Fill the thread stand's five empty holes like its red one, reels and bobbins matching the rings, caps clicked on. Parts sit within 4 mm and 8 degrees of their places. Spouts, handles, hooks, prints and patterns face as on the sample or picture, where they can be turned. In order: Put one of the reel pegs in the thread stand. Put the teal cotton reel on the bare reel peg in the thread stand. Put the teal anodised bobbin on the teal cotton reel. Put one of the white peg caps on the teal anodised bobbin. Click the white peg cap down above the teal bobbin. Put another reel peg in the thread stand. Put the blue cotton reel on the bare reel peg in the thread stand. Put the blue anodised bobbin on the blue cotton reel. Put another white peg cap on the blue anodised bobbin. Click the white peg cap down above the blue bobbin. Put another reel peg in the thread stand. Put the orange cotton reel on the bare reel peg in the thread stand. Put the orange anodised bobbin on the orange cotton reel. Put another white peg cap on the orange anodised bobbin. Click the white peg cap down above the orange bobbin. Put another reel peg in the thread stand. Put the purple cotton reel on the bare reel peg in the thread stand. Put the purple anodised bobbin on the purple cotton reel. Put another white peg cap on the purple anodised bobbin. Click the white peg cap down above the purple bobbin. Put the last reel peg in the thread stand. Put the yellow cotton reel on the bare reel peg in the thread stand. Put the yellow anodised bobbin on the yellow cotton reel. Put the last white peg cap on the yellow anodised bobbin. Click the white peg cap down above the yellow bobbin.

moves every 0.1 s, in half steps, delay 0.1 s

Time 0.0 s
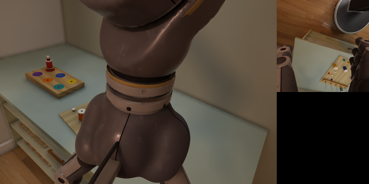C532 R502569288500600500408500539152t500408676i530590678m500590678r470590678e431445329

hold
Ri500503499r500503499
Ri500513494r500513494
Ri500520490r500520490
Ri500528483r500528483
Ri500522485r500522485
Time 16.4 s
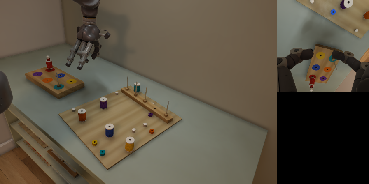C532 R450603479498600495466495406043t500466658i530625657m500532660r470625657e379494426

R573490509502464499500
R573494509502464499500
R574496510504462498500
R573498509504462498500
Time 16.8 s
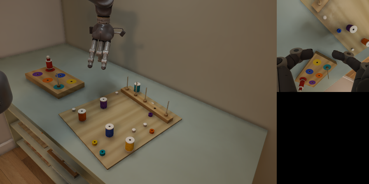C532 R466601481499600496495496400043t500466658i530625657m500532660r470625657e394493428

R573500509503464501500e562514505
R575504509503464501500
R574512510503462501500
R573514509504462498500
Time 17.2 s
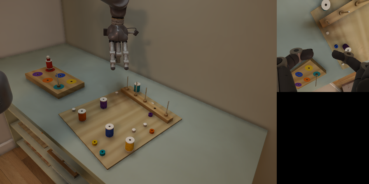C532 R483602483500600498524498403043t500466658i530625657m500532660r470625657e408496429

R568520509504462498500
R566526508503462501500
R563538507503464501500
R560546506502464499500
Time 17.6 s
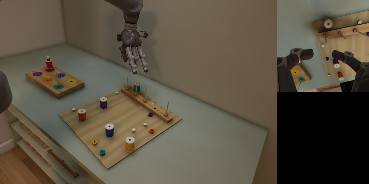C532 R498607485500600499552499414043t500466658i530625657m500532660r470625657e423502428

R549554507502464499500
R540562506503464501500
R527574504503468501500
R520576503502476499500
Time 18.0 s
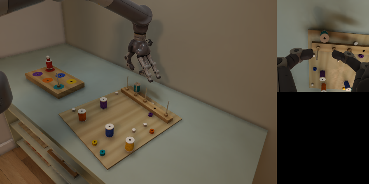C532 R508620486500600499573500432043t500466658i530625657m500532660r470625657e437514427

R508560502502486499500
R501538502
R500518500
hold
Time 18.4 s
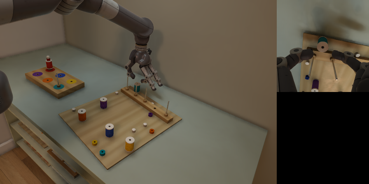C532 R510631486500600500579500439043t500466658i530625657m500532660r470625657e442524426

hold
hold
R500520500
R503540501502500499500t500506500m500496500
R503546501m500495500
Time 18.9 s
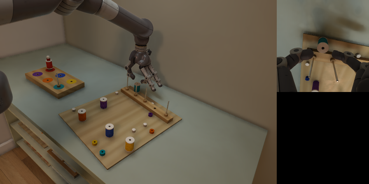C532 R510634486500600500579500439043t500466658i530625657m500532660r470625657e443527426

R500534500t500506500m500495500
R500518500m500495500
R500506500t500503500m500495500
Rt500498500m500499500
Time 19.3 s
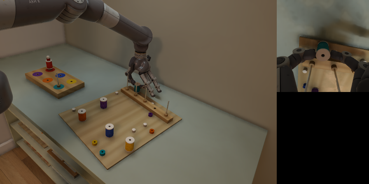C532 R510640487500600501579500439032t500472658i530625657m500527660r470625657e444530425

Rt500500499i500497503m500496498r500497503
R500500500t500503498i500493506m500493497r500493506
Ri500493506m500493497r500493506
R500496500t500506498i500492506m500492497r500492506
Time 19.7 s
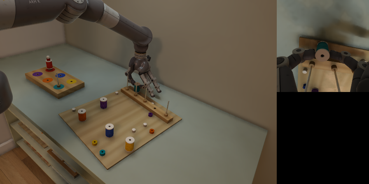C532 R510640487500600501579500439030t500471657i530622659m500525660r470622659e444530425

R500480500i500492506r500492506
R499458498i500492506r500492506
R495428498500498500500i500492505m500492497r500492505
R488404499500496500500i500492505r500492505
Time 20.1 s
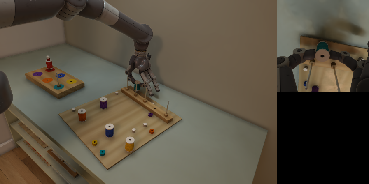C532 R510636486500600501579500439029t500472657i530612667m500524659r470612667e443527426

R478394498498496501500i500492505r500492505e462424505
R466396496498496501500i500492505r500492505e454420502
R449406493498496501500i500492504r500493504
R432416491498494501500
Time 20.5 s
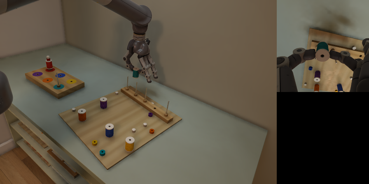C532 R504612486500600501581501441029t500472657i530602673m500524659r470602673e432504426

R415438489
R402458487497496499500i500497501r500498501
R395480486497494499500
R392494485498494501500
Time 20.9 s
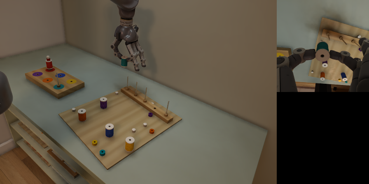C532 R488600484501600501583500444029t500472657i530597675m500524659r470599675e419491425

R392504485496496502500
R393508487496496502500
R391512488498496501500e427476487
R392510485498496501500e426478485
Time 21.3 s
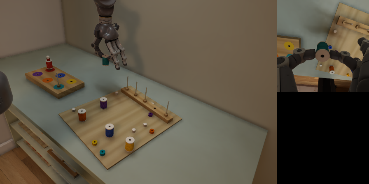C532 R464601481500600501585500447028t500472657i530595676m500524659r470598675e403481422

R392510485498494501500
R392510485
R392510485500496500500
R392508485500494500500
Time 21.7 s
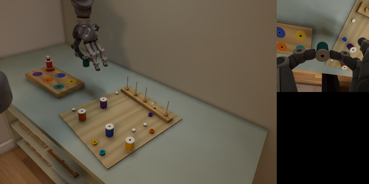C532 R441603478500600500586500450028t500472657i530595676m500524659r470598676e387476418

R392510485498494501500
R396510488
R410512489498498501500
R429512490
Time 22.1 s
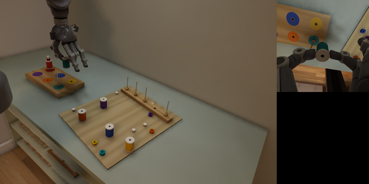C532 R417605475500600500588500453028t500472657i530595676m500524659r470598676e374473412

R458520493
R483524498
R497516499
R500504500501498502500
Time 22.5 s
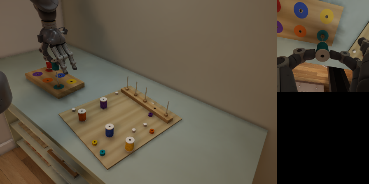C532 R406609473500600499588500453028t500472657i530595676m500524659r470598676e368474411

hold
hold
R502508504
R505518504499500498500
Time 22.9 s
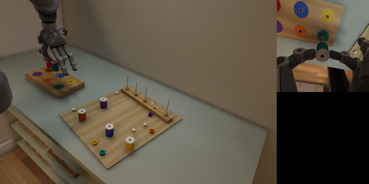C532 R406610473500600500589500454028t500472657i530595676m500524659r470598676e369474411

R504520503
R500522500
R499536498
R501552497
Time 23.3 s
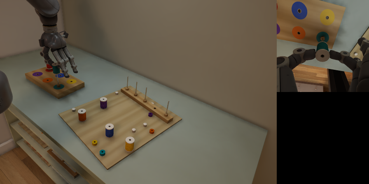C532 R407614474500600499589499454028t500472657i530595676m500524659r470598676e369477413

R502560499
R500558500m500494498r500499500
R499544498t500501500m500498500
R499530498t500499500m500501500r500501500
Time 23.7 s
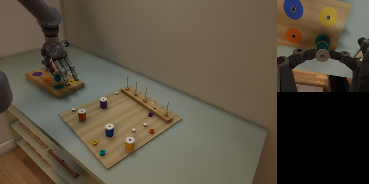C532 R407626474500600499589499454028t500472657i530595676m500524659r470597676e370485418

R500514500t500498500m500502500r500501500
Rt500496500m500503499
Rt500496500m500504500
Rm500503500
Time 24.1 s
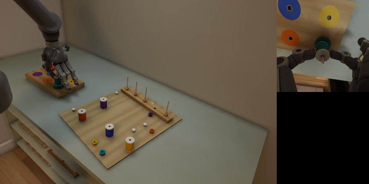C532 R407631474500600499589499454033t500470657i530595676m500526660r470598676e370487420

Ri500514493m500503500r500513492
R500496500i500520489r500520487
R500480500i500522486r500520487
R501458497i500515489r500515489e491476482
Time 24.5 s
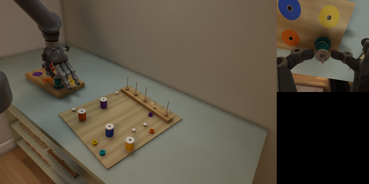C532 R407630474500600499589499454039t500467657i530606671m500530660r470608670e370487420

R502434495i500510492r500508493
R508422489t500505500i500507494m500496500r500505495
R525438466t500506500m500495500
R544464442
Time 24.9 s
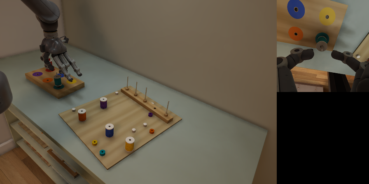C532 R408616472500600500589500454036t500469657i530623658m500528660r470620661e370476412

R557490424t500501500i500500501m500498499r500504496
R564506416t500501500i500501500m500499500r500505495
R564512411500500500500t500499500i500499501m500498500r500505496
R564514411t500502499i500497503m500494498r500502498
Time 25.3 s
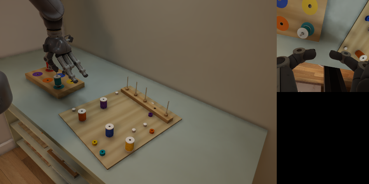C532 R420614455500600500589500454030t500472658i530624657m500525659r470619662e379467409

R564514411t500501500i500500499m500499500r500505496
R565514413i500501499m500502501r500505496
R565514413r500505496
R565514410m500502501r500503497e571488493
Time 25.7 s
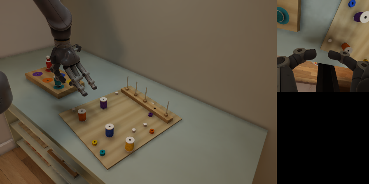C532 R433617438500600500589500454027t500473657i530623658m500523659r470622660e390463408

R564514411
R565514413500502500500r500502498
R565514413
R564514411
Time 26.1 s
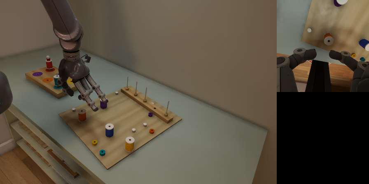C532 R447620418500600501589500454029t500473658i530625657m500525660r470622660e408461405

R562512412
R561512415
R563514414
R563516414e589508454
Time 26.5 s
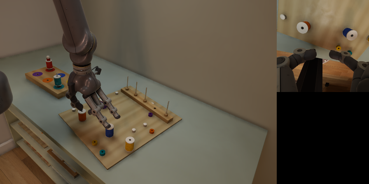C532 R460623399500600500589500454029t500473658i530625657m500525660r470623659e430460398

R562522417e582518463
R558530421e583526464
R547544436e588536462
R533558452e581548473
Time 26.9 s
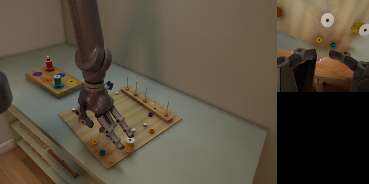C532 R474628381500600500588500453029t500473658i530625657m500525660r470623659e450463388

R519552472e555546493
R508536489
R504518498
hold
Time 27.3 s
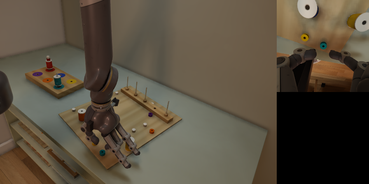C532 R479639374500600500588500453029t500473658i530625657m500525660r470623659e463473385

R501498502
hold
hold
hold
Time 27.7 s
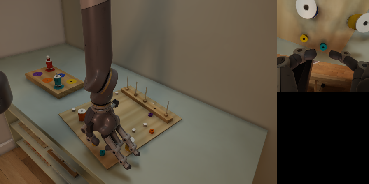C532 R479639374500600500588500453029t500473658i530625657m500525660r470623659e463474386

R502522499
R504542498t500504500m500496500r500502498
R502544499t500505500m500495500
R503534501m500495500
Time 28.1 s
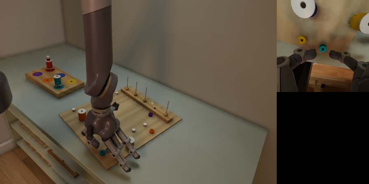C532 R479644373500600500588500453028t500474658i530625657m500524660r470623659e464479390

R499520498t500503500m500495500r500502498
Rt500503500m500495500
hold
Rt500499500m500499500
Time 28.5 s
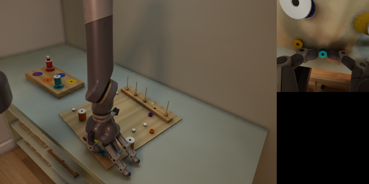C532 R479649373500600500588500453018t500478658i530625657m500519660r470622660e465484394

Rt500501499i500497502m500497498r500502498
Rt500503498i500493506m500493496r500498502
R500498500t500504498i500493506m500491496r500494505
R500480500i500492506m500492497r500492506e503476476
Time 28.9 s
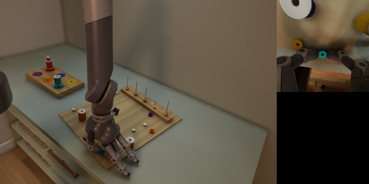C532 R479649373500600500588500453016t500478657i530620660m500518659r470620661e465484394

R498460501t500505498i500492506m500492497r500491507e499452455
R496442505i500492506r500493505e491434441
R495432507t500506498i500492505r500493504e474430452
R494428510i500492505m500492497r500497502e443436492
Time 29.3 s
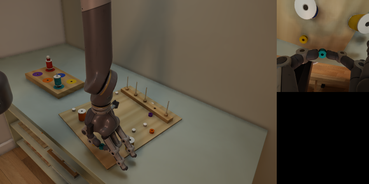C532 R479639374501600500588500453015t500478657i530611668m500517659r470610669e464475386

R484424520i500492505r500496503e414440521
R474416532i500492505r500494503e397438519
R462420548i500492504m500491496r500497502e395440511
R450434563e400450508
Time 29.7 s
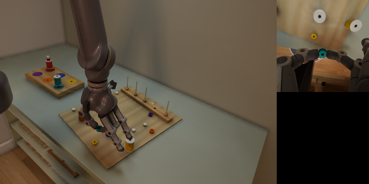C532 R475621380501600501588500453015t500479657i530601674m500517660r470603673e447460386

R441456577r500498501e412468513
R437478586i500497501r500499500
R435492590
R434500592r500499501
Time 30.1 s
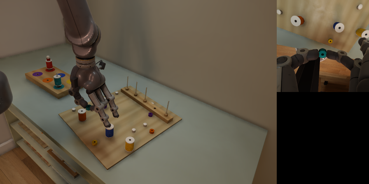C532 R462613397501600500588500453015t500479657i530596676m500517659r470602673e427452389

R433502591r500496502
R432502589r500497502
R435502590501500502500r500500499
R435502590r500500499
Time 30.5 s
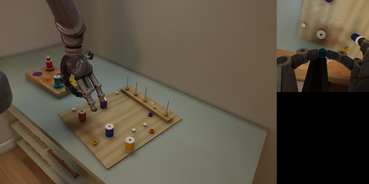C532 R448613417500600500588500453015t500479657i530595676m500517659r470600675e410454398

R435502590
R435502590r500496502
R435502590r500495502
R435502590
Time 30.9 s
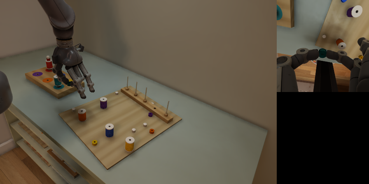C532 R431614439500600500588500453015t500479657i530595676m500517659r470597675e392461405

R434502588
R434502588
R436502589
R436502589
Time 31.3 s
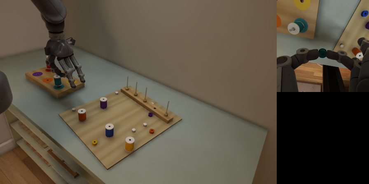C532 R419614456500600500588500453015t500479657i530595676m500517659r470595676e382466409

R444504578
R454506563
R472514540
R487522518
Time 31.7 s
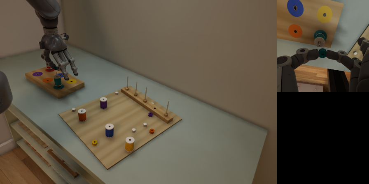C532 R407615472500600500588500453015t500479657i530595676m500517659r470595676e374474413

R496516505
R500506500
hold
hold
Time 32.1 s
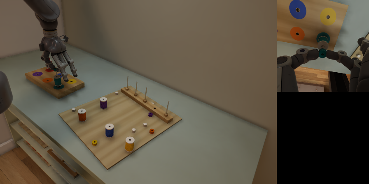C532 R406618474500600500588500453015t500479657i530595676m500517659r470595676e373477415

R502508499
R504518500
R504524500
R502524499t500504499m500493497
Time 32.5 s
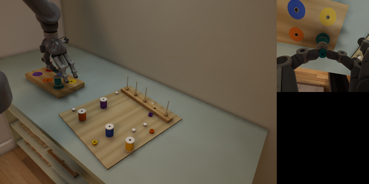C532 R407621474500600500588500453015t500479657i530595676m500517659r470595676e373478416

R499524498t500501500m500497499
R500524500t500499500m500501500
R500516500t500498500m500502500
Rt500497499m500503499
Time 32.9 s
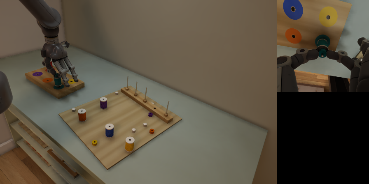C532 R407626474500600500588500453017t500478658i530595676m500518660r470595676e374482418

Rt500496500m500504500
hold
R502496499t500499500i500512494r500512494
R502478499i500514492m500502500r500514493
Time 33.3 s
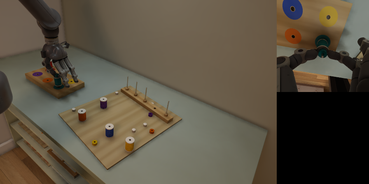C532 R407626474500600500588500453024t500475657i530595676m500522659r470595676e374482418

R502458499i500516490r500518490
R511444492t500500501i500515490m500501501r500515490
R528440480i500511492r500513490
R555460463500502500500i500509494r500510492
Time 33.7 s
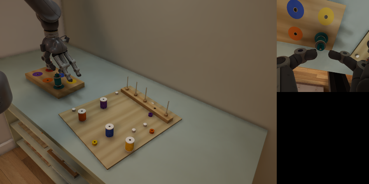C532 R409617472500600501588500453026t500475657i530615664m500523660r470615664e374477415

R578490447500504500500i500507495
R590510440500504500500i500506496r500504497
R594516438498504501500e556492506
R591518437498506501500i500501499r500501499
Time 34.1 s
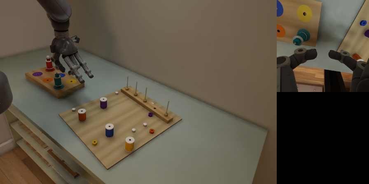C532 R426615461500600501587501451026t500474658i530624658m500524660r470624657e383470412

R591520437499506498500i500501499
R591518437499504498500i500502498
R593518436500504500500
R592518439500506500500
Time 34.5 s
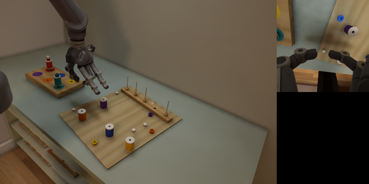C532 R446619447500600500586500448026t500474658i530623659m500524660r470624657e397469413

R591518437500506500500i500503497
R591518437499506498500
R591518437
R592518439500504500500
